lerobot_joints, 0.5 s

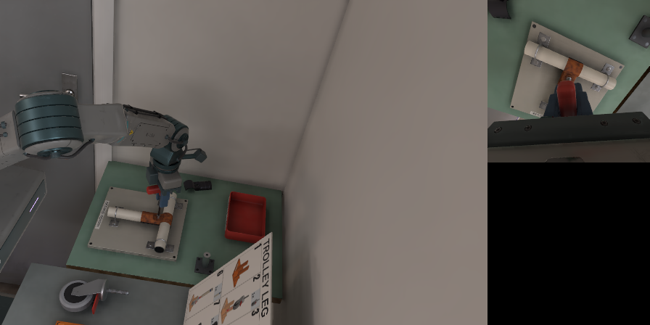R joints 23 45 62 111 -48 56 -149, 494 180 107, -1 0 -100, 52 -85 -1, 17. Torso joints 497. Base. Camera 622 -705 1041, 5 76 -65, 98 10 19
{"j1.pos": 22.9, "j2.pos": 44.8, "j3.pos": 62.2, "j4.pos": 110.5, "j5.pos": -48.1, "j6.pos": 56.2, "j7.pos": -149.0, "grip.pos": 16, "t1.pos": 497.5, "forward.pos": 0.0, "left.pos": 0.0, "turn_left.pos": 0.0}

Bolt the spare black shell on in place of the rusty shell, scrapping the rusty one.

{"j1.pos": 18.5, "j2.pos": 38.5, "j3.pos": 53.7, "j4.pos": 110.4, "j5.pos": -38.9, "j6.pos": 52.1, "j7.pos": -114.8, "grip.pos": 0, "t1.pos": 497.5, "forward.pos": 0.0, "left.pos": 0.0, "turn_left.pos": 0.0}
